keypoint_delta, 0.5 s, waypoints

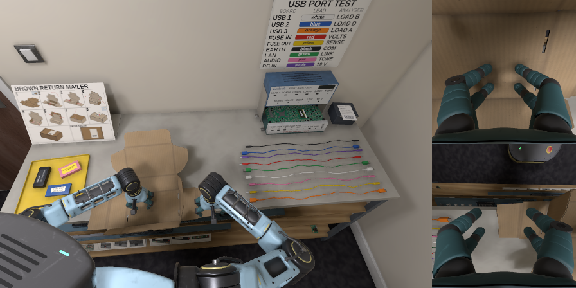R 6 888 343, 0 100 5, -99 0 -11, 69, tips 19 -43 131, 19 43 131, -19 43 131, -19 -43 131. L -297 981 399, 0 100 0, -100 0 -10, 34, tips 18 25 131, 19 -26 131, -19 -25 131, -19 26 131. Base. Camera 1849, 2 80 60, 100 -3 0

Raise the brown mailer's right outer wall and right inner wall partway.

R536544454502498523493498525i500500500m500500500r500500500 L498511499496499499505499500t499500500i500499501m500501501r500500501 B500500500
